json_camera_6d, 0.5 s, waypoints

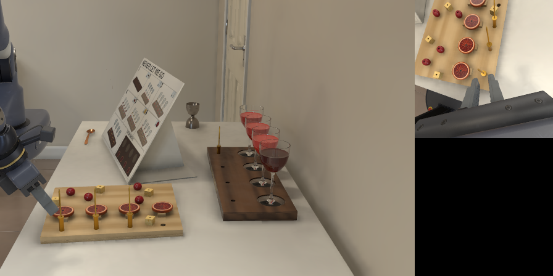R -319 136 1011, 38 75 54, 58 26 -77, 20. Base. Camera 1348, 3 -95 -31
{"arm": {"position": [-0.319, 0.136, 1.011], "rotation": [0.720, -0.609, 0.333, 0.580, 0.263, -0.771], "gripper": 0.020}, "base": [0.000, 0.000, 0.000]}

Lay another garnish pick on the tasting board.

{"arm": {"position": [-0.303, 0.145, 1.026], "rotation": [0.720, -0.609, 0.332, 0.579, 0.263, -0.772], "gripper": 0.020}, "base": [0.000, 0.000, 0.000]}
